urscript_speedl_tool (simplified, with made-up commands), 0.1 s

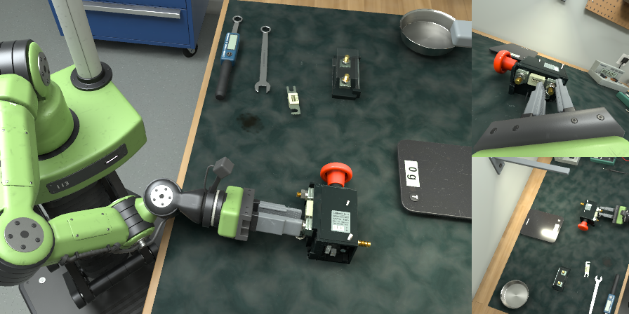R 101 714 391, 98 8 -15, -10 -50 -86, 24. Camera 1672, 0 80 59, 100 0 0

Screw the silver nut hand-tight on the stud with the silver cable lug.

speedl(in_tool([0.000, 0.000, 0.000, 0.00, 0.00, 0.00]), a=5)
rq_move(218)
